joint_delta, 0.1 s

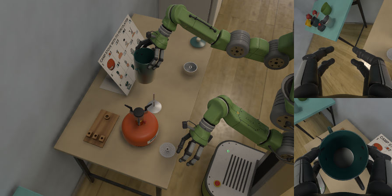R joints -9 24 61 32 63 -106 80, 692 24 416, 35 55 -76, 85 -53 1, 95, tips 19 -55 147, 18 56 147, -18 56 147, -18 -55 146. L joints -2 -68 80 101 -8 -113 138, 357 366 330, 25 70 -67, 43 -70 -57, 45, tips 19 31 146, 18 -30 146, -18 -30 147, -18 30 147. Torso joints 749. Base. Camera 281 800 1382, 26 -50 -83, -90 -43 -3

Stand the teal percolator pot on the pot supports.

R458491499505465524520485t500528499i500453494m500452493r500548492 L500500500501500501500501t500500500i500500500m500500500r500500500 B500500500
